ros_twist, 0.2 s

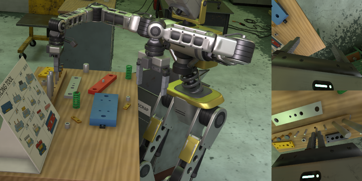R 415 -435 128, 1 0 -100, 70 71 0, 8. L 446 194 265, 0 0 -100, 0 100 0, 110. Base. Camera 1494 1148 833, -66 -65 -38, -72 69 7

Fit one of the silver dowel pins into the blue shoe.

right_twist: {linear: {x: -0.003, y: 0.212, z: 0.037}, angular: {x: 0.00, y: -0.01, z: -0.36}}
right_gripper: {position: 0.000}
left_twist: {linear: {x: 0.000, y: 0.000, z: 0.000}, angular: {x: 0.00, y: 0.00, z: 0.00}}
left_gripper: {position: 0.110}
cmd_vel: {linear: {x: 0.000, y: 0.000}, angular: {z: 0.00}}
